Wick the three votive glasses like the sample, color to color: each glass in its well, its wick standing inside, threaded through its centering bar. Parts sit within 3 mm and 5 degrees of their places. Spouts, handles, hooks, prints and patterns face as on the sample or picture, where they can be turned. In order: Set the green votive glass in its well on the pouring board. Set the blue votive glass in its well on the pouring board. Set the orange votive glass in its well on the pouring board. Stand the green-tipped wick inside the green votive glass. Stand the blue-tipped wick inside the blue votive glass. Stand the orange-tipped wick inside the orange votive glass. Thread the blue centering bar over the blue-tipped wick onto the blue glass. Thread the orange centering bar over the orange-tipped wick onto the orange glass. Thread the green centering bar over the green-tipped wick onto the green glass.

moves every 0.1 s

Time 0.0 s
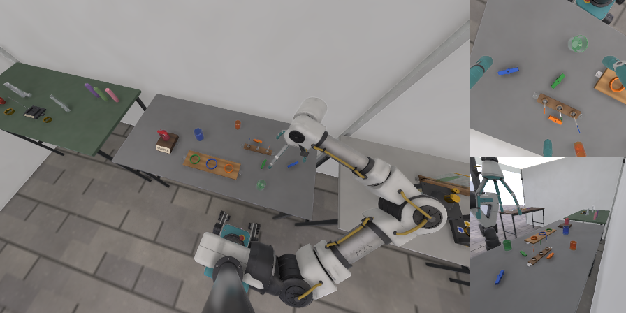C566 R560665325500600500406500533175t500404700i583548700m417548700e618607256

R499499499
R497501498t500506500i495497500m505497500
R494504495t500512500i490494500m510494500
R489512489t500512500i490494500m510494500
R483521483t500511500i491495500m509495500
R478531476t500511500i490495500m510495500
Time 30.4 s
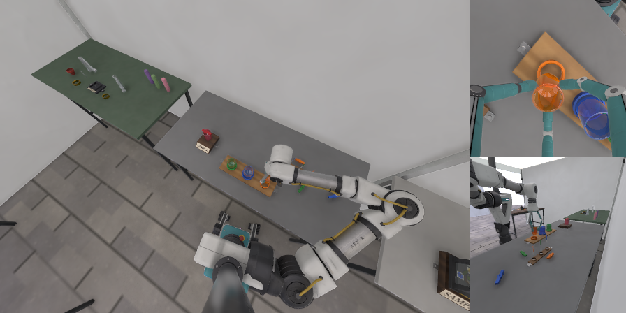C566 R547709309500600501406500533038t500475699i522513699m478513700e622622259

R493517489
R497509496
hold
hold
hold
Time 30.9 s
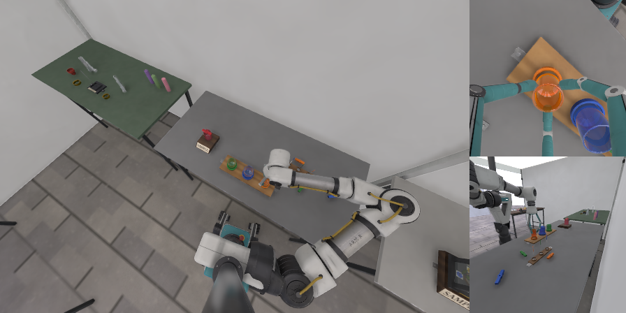C566 R546713307500600500406500533038t500475699i522513699m478513700e623625260

R499504500
R499509500
R499513500
R499513500
R499511499
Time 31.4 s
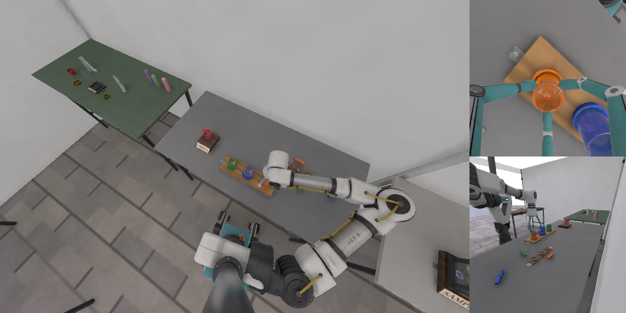C566 R546718307500600500406500533038t500475699i522513699m478513700e623627261

R499508500t500507499i489494497m512495497
Rt500502499i496498499m504498499
R499502500t500499500i500501500m499500500
Rt500499500i501501500m498501500
Rt500499500i501501500m498501500
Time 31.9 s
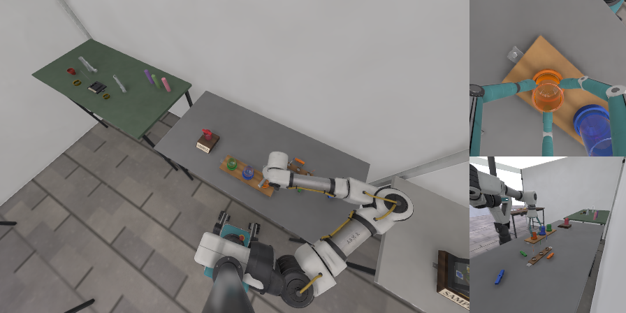C566 R546720308500600500406500533042t500473699i524514700m476514700e623629262

Rt500498500i502501500m498501500
Rt500494500i505503500m495503500
Rt500493500i506504500m494504500
Ri504503500
hold
hold
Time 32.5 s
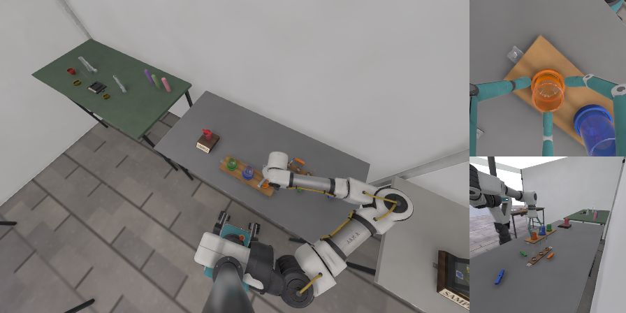C566 R546720308500600500406500533057t500465699i530518700m469518700e623629262

hold
R498494499
R499487499
R502476501
R508467503t500502501i497498500m503498500
R521462508t500507501i493496500m508496500e510484477
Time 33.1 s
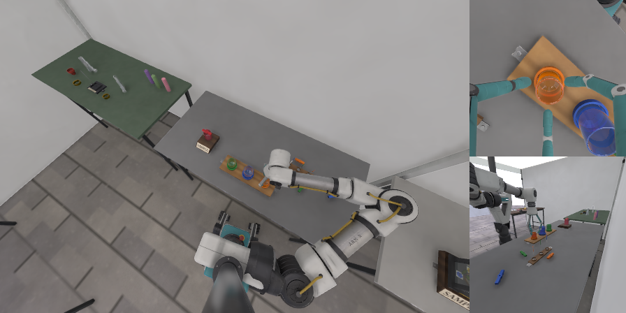C566 R547713308500600500406500533056t500465699i530517700m470518700e624626260

R534461513t500512500i489494500m511494500
R545464517t500513500i489494500m511494500
R551468520t500513500i489494500m511493500
R554473521t500504499i495497499m505497499
R555476522t500508497i490494496m510494496e510500479
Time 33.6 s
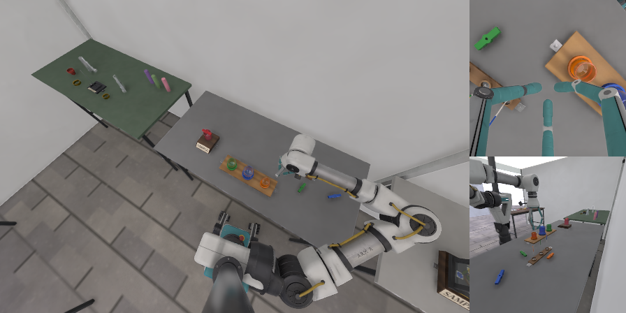C566 R567698315500600500406500533020t500483699i514509699m486508700e629622248

R556479521t500501500i500499500m501500500
R557482522t500504500i496498500m504498500
R556488522t500506499i494496498m507496498
R553497521t500499500i500500501m499500500
R543508516i504502502m496502502
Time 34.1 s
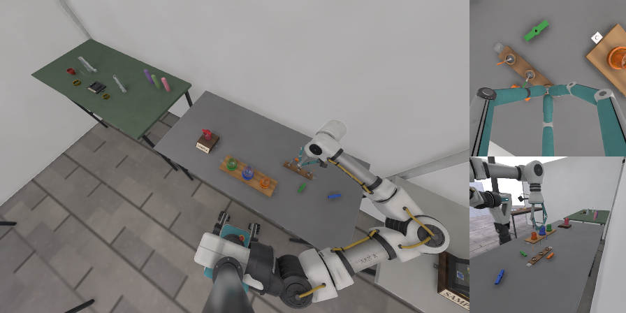C566 R592691325499600500406499533005t500490698i507504697m493504697e632624242

R531517511t500496502
R517519506m498501501e503509498
R507515503
R501508501
hold
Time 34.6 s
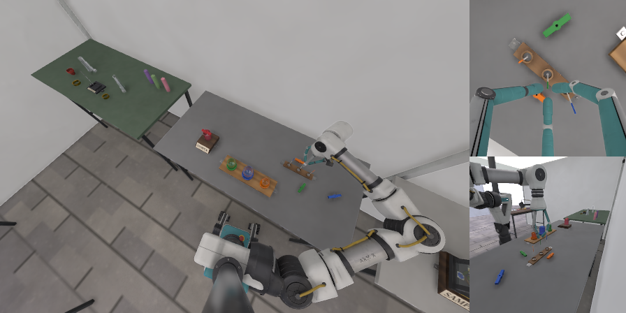C566 R601698328500600500406500533015t500485700i512507700m488507700e632627242

R498500499
hold
hold
R498503500
R498508500
R499515500
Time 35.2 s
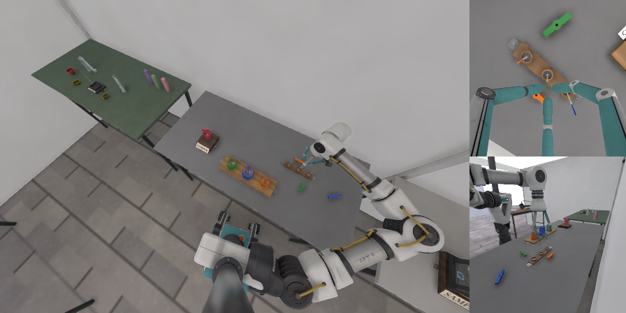C566 R601700328500600500406500533015t500486700i512507700m488507700e633628242

R499520500
R499520500
R498517500
R499511500
R498507499t500503500i497499500m502499500
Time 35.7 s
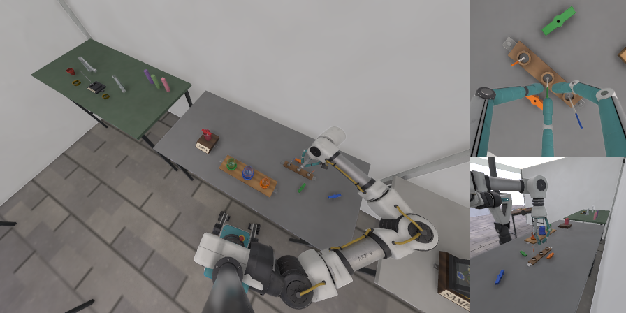C566 R601708329500600500406500533015t500486700i512507700m488507700e633631242

R499504499t500506500i495498500m504497500
R499502499i495498500m504497500
Rt500506500i496497500m504497500
Rt500506500i496497500m505498500
Rt500505500i496497500m505498500
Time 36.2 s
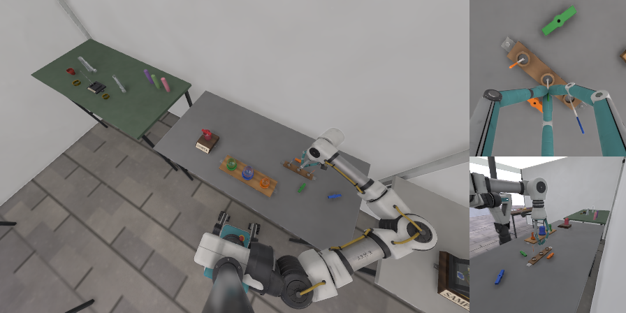C566 R601709328500600500406500533001t500494700i506504700m493504700e633632242

Rt500502499i498499499m502499499
Rt500503498i496497497m504497497
Rm504497498
Ri496498498
R498498500i496499499m503498499
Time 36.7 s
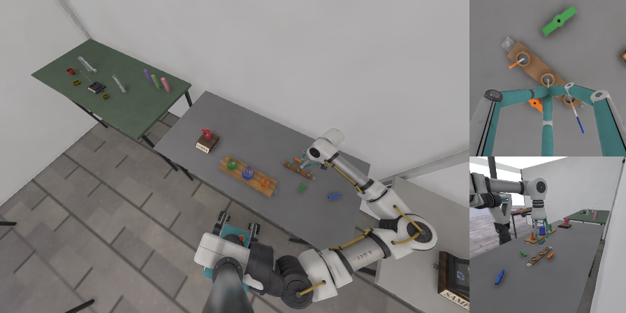C566 R601709328500600500406500533000t500495699i506503699m494503700e633632242

R498494500
R498488499e499493499
R496479499
R491473499
R478470501
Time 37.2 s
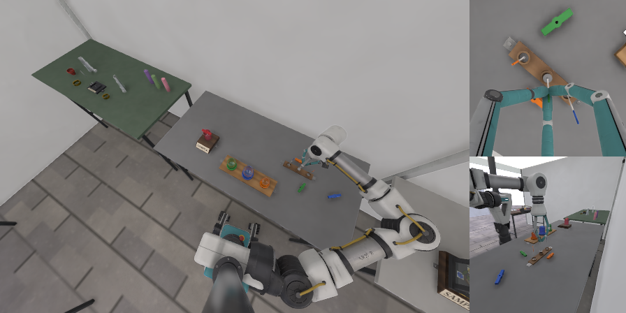C566 R600704329500600500406500533000t500495699i506504699m493503700e633629243

R464470502i496497499m504499499
R450472503
R443474503e483481523
R438478504e480482527
R437481504t500502499i496498498m504498498e478481527
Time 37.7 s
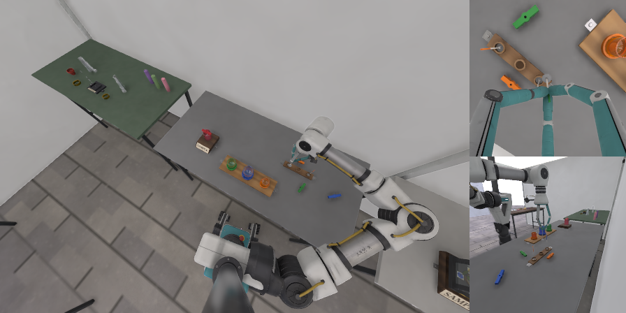C566 R579692330501600500406500533000t500495699i506503700m494504700e626621252

R436483504
R436485503
R436486503
R436487504e470487529
R436487504e467485528
